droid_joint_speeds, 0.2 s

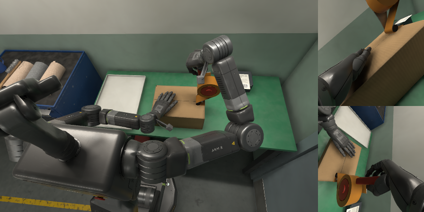R joints 56 60 -18 110 83 -98 -39, 441 -348 359, 30 -29 -91, 42 90 -15, 12, tips 11 27 124, 27 53 123, 4 55 123, -12 29 102, -14 29 78. L joints 48 -5 -91 95 -11 -85 81, 386 -194 89, 36 -13 -92, -89 25 -39, 27, tips 56 -104 74, 26 -142 98, 4 -150 105, -18 -142 101, -40 -123 85. Torso joints 330. Base. Camera -105 -325 945, 51 18 -84, 16 -98 -12

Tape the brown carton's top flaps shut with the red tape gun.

[0.00, 0.00, 0.00, 0.00, 0.00, 0.00, 0.00, 1.00, 0.000, 0.000, 0.000, 0.000, 0.000, 0.000, 0.000, 0.000, 0.000, 0.000, 0.000, 0.000, 0.000, 0.000, 0.000, 0.20, 0.15, 0.18, 0.59, 0.69, -0.14, -0.54, 0.73, -0.008, -0.001, 0.000, -0.001, -0.006, -0.008, 0.000, 0.006, 0.007, 0.000, 0.000, 0.000, 0.000, 0.000, 0.000, 0.000, 0.000, 0.000, 0.00]
